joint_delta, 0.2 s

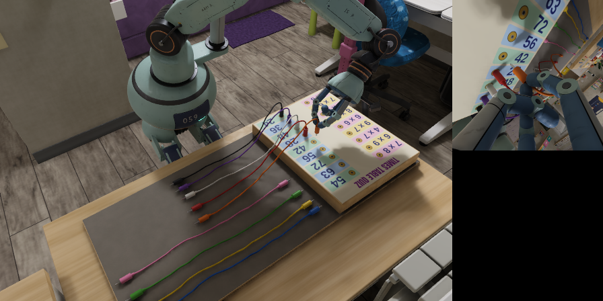R joints -38 41 76 -43 90 143, 460 186 120, 2 -74 -68, 1 -68 74, 14, tips 0 28 101, 8 2 144, -8 2 144. Torso joints 120. Base. Camera 948 -387 780, -61 34 -72, 54 84 -7

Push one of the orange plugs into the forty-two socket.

R495526483491515508486t500500501i488500494m513499494 B500500500
